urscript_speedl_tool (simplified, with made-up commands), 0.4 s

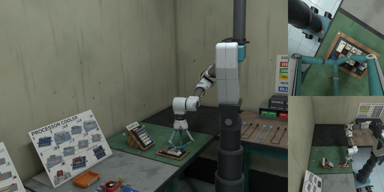R 179 712 1457, 0 100 0, -80 0 59, 0, tips 0 -5 167, 6 3 167, -5 3 167. Base. Camera 724, -1 24 97, 100 6 0

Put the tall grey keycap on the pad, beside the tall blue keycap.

speedl(in_tool([0.042, 0.083, -0.051, -0.02, -0.18, -0.69]), a=5)
rq_move(200)
set_thumb([0.000, -0.055, 0.006])
set_index([0.054, 0.032, 0.008])
set_middle([-0.058, 0.034, 0.008])
set_base([0.000, 0.000, 0.000])
